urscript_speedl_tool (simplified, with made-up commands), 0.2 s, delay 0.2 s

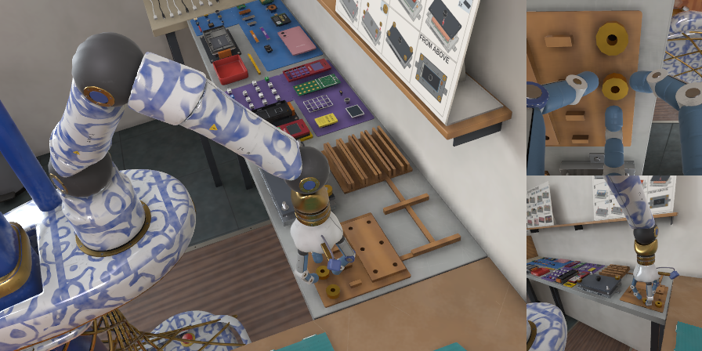R -26 815 606, 1 100 -1, -97 1 24, 34, tips 0 -25 146, 21 12 146, -22 12 147. Base. Camera 1695, -12 68 73, 99 17 0

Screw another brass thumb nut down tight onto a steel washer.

speedl(in_tool([0.001, 0.000, 0.008, 0.00, 0.00, 0.00]), a=5)
rq_move(195)
set_thumb([0.000, 0.000, 0.000])
set_index([0.000, 0.000, 0.000])
set_middle([0.000, 0.000, 0.000])
set_base([0.000, 0.000, 0.00])
